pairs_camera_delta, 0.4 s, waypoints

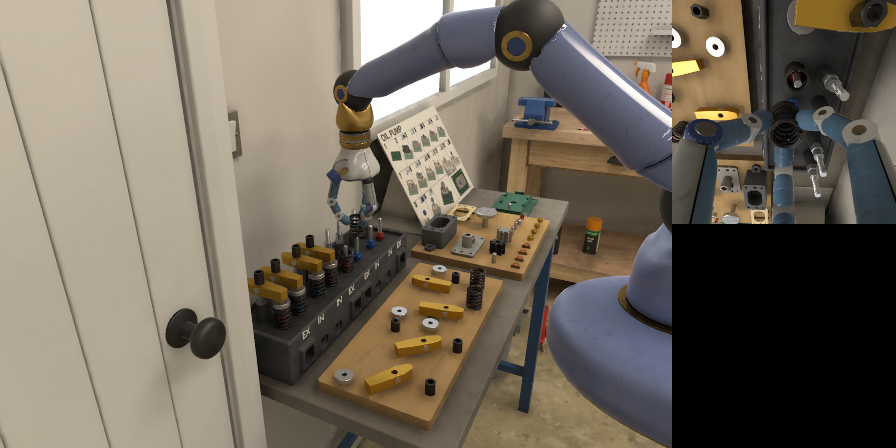R 43 -13 1037, 4 91 40, -53 -32 78, 25, tips 0 -20 146, 18 11 146, -18 10 146. Base. Camera 594, -3 -92 -40

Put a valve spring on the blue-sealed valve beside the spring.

position x=-1 y=-9 z=+23 rotation rx=+0.0 ry=+0.5 rz=+0.2 grip=-14 thumb thumb_x=+0 thumb_y=+13 thumb_z=-6 index index_x=-17 index_y=-9 index_z=-9 middle middle_x=+16 middle_y=-9 middle_z=-9 | base forward=+0 left=+0 turn_left=+0.0
